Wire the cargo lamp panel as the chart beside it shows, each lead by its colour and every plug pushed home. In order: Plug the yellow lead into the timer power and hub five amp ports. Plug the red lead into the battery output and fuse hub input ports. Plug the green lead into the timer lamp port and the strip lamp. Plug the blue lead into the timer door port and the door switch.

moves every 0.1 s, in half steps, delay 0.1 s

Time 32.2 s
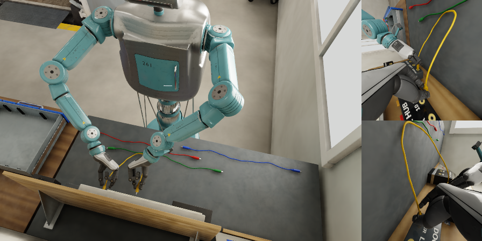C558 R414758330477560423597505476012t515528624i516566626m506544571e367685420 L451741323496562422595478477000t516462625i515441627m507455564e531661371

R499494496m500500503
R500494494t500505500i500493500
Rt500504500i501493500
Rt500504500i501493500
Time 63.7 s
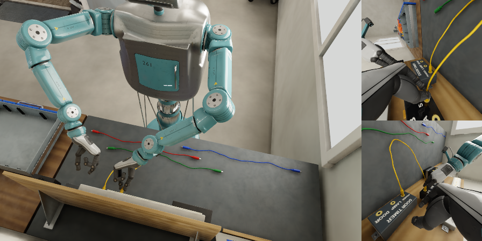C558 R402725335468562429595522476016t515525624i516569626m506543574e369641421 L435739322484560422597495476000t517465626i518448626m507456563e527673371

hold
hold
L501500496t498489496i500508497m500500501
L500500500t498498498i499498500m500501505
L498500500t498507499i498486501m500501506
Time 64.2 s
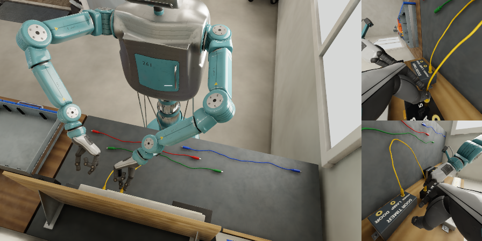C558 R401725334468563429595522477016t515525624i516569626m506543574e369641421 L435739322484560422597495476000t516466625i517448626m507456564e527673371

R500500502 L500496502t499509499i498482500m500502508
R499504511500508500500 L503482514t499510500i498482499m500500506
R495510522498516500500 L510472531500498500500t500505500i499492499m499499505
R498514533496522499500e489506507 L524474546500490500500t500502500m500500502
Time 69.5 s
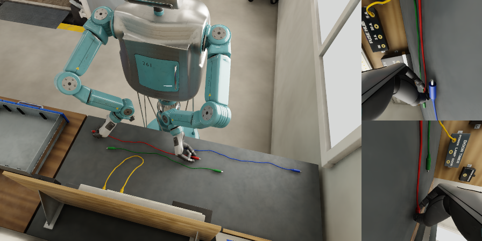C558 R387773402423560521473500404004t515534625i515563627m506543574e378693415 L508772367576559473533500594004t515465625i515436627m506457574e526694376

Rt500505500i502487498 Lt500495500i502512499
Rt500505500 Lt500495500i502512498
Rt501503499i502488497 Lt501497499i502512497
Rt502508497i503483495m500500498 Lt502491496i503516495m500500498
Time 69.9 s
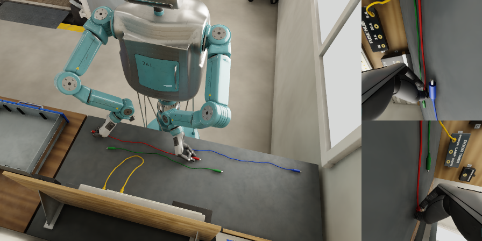C558 R387773402423560522473500404000t514536625i515560627m506543574e378693415 L508772367576559473533500594000t515463625i515440628m506457574e526694376

Rt502514495i504478493m500500497 Lt502486494i504521493m500500497
Rt502515494i504478492m500500497 Lt502485494i504522492m500500497
Rt502515495i504477492m500500497 Lm500500497
Rm500500497 Lm500500497
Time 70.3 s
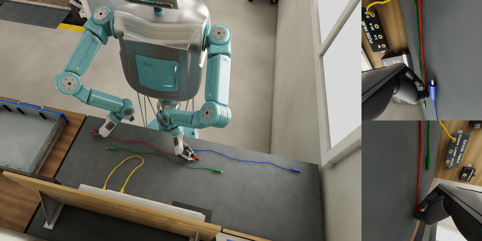C558 R387772402423560522473500404000t515538624i516559627m506543570e378693415 L508772367576559473533501594000t515461624i515440627m506457571e526694376

Rm500500497 Li504523492m500500497
Rm500500497
Lm500500497
Rm500500497
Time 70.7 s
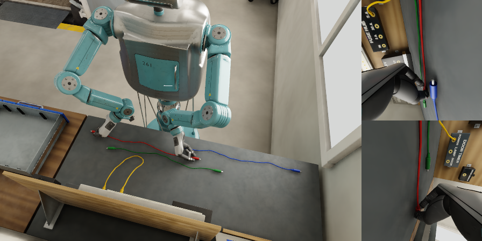C558 R387772402423560521473499404000t515538624i517559628m506544567e378693415 L508772367576559473533501594000t515461624i517440628m506457568e526694376

R503498505 L501500506m500500497
R503478505e493480496 L501480506e506478492
R502452500502498500500m500501498e488462493 L502454501m500499497e509462487
R505430495502496500500t502511496i500483494e485450491 L501432496502502500500t502488496i500518493e515448484
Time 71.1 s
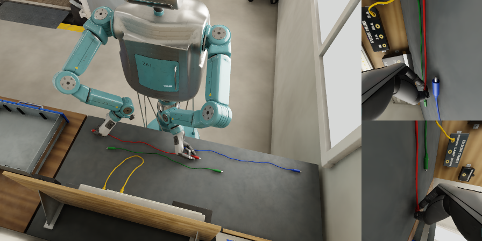C558 R387767403423560522474501404000t515536625i518557627m506544564e376689415 L509767368576560474533499594000t514463624i519442627m506456564e527690375

R518426483502490500500t502507498i499488496e495448487 L498426492502512500500t503492498i499513496e518440483
R538430464504478501500 L496426483502522500500t503493498i499511496e520432483
R554438451505470503500t502511497 L496434476500530500500t503490498m500500501e523430486
R559446448505466503500m500500501 L498446474500534498500t502490497i501510497e524432490
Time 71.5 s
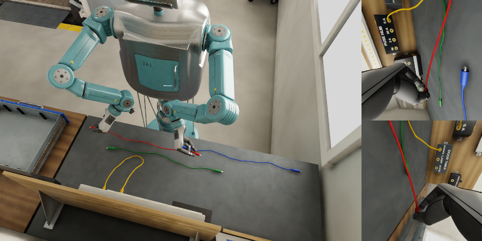C558 R394753396420559512487503401001t516534625i516556627m506545563e378678411 L508752364571560464546498589001t516465625i516443627m506455563e532676371

R559456448507464502500 L498456476500534498500e523436494
R559466448507464502500 L499466478501534498500e533452500
R559474448504464501500 L500476482502534500500e546466503
R562480450504464501500e518484491 L500484484500534500500e554476503
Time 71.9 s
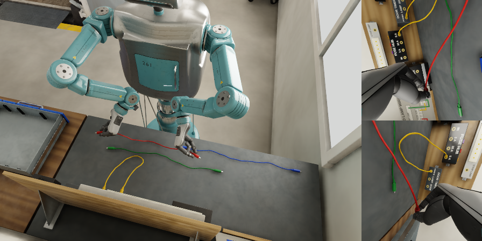C558 R407745384419558493514507401001t516534625i516556627m506545564e385669406 L507744359561560447567497574000t517464625i516442627m506456564e539666371

R560486452504466501500e506504499 L500488484500534500500e558486508
R558490452504466501500e499516502 L500490484500534500500e561484512
R558494452504464501500t501512496e497520503 L500496485502534500500e566488516
R558498452504464501500t501514496i502488497e502514500 L501498487502536500500e576496524
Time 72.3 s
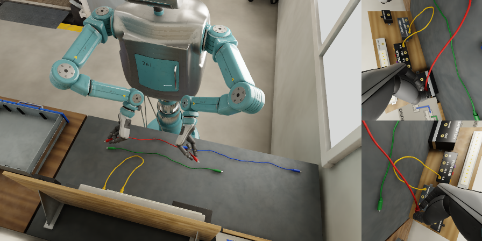C558 R419742373422558475538511408001t516535625i516556627m506545564e386672406 L506742355546560434583497555000t517464625i516442627m506456564e552662374

R558500452506464500500t501515495i502486496m500500499e502516501 L501500487500536500500e584506530
R560500452506464500500t501516495i503484495e499522502 L502500483500534500500e582508537
R558500452504464501500t501516494i503482494e500518502 L501502481500534500500t500489497i502511497e575504537
R556502453504464501500t500517494i503481493e502518501 L499504480500536500500t500490497e565502537
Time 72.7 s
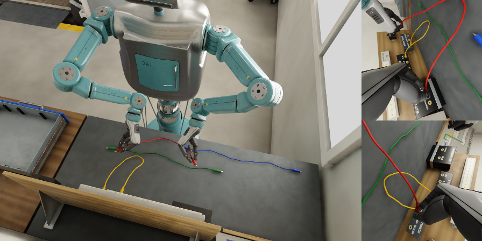C558 R432742362430558458560515421000t516536625i516557627m506545563e387675406 L506742352528559425595496532000t517464625i516442627m506456564e568663380

R557498449504464501500e504510501 L499506473500536500500e558500535
R557498447504464501500 L499508469502534500500t500489496i502512496e550504535
R556494443504464501500t501517494 L495510464502534500500t500490497e541512531
R553494441506464500500 L494516458502536500500t500488496i502512496m500500499e529518524
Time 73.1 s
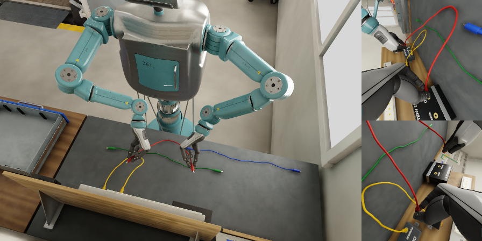C558 R445742350442559443578519440000t516536625i516557627m507545563e390675405 L505744345509559420600495507000t516464625i516443627m506455564e579664387

R552492437506464500500 L494518450502536500500t500489497i501511497e521520517
R551490434504464501500 L492520444500534500500t500488496i501512496e514534513
R547488434504466501500 L489522441500530502500t500486496i502514496e506548509
R541490442504470501500 L489526441502524500500t501485495i503516495e494556501
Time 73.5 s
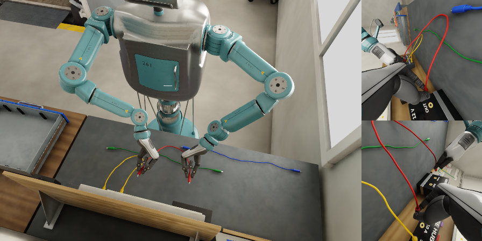C558 R456740336457561433590522462000t516536625i516557627m507545563e396671402 L502748333489559420598495483000t516464625i516442627m506456563e581671390

R533492450504476499500 L490526445502516500500t501484494i503517494e487552497
R525494461504480499500 L489522455t501483494i503519493e484544496
R516494475502488500500t501515495i503484495 L493514473t501486495i502516494
R508498490500494500500t500510497i502488497m500501499 L495506489t500490497i501511496m500499499
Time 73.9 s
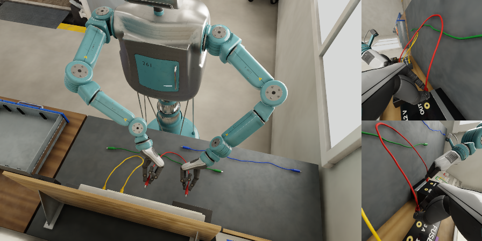C558 R462738328467563429594522476000t516536625i516557627m507545563e402668401 L500753324484560422597495476000t516464625i516443627m506456563e579680389

Rt500509497i502489497 Lt500492498i501510497m500499500
Rt500510497m500500501 Lt500490497m500500501
hold
hold
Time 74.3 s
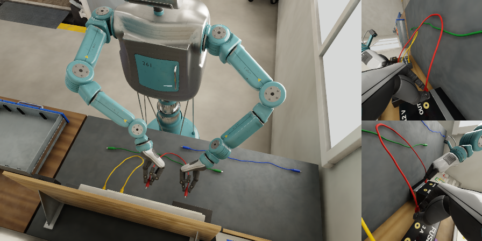C558 R463738327468562429595522477001t516534625i516556627m506545564e402668401 L500753324484560422597495476000t515464625i516442627m506455564e578681389

hold
R500500502
hold
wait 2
L498500482500502500500
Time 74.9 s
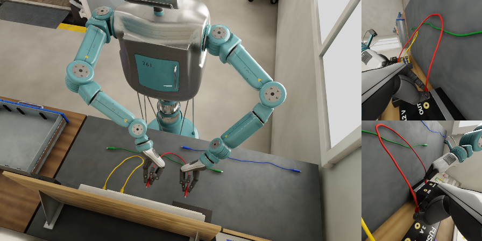C558 R463738328468562429595522477001t516534625i516556627m506545564e402668401 L500753324484560422597495476000t515464625i516442627m506455564e578681389

L493498465
L492500461502504500500
L494500467
L497500478500502500500
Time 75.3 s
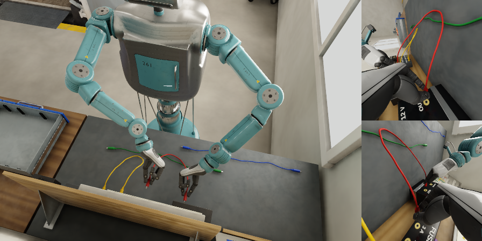C558 R463738328468562429595522477001t516534625i516556627m506545564e402668401 L499753317482561422596495474000t515464625i516442627m506455564e575684388

L497498486
L497500488
L499500488
hold
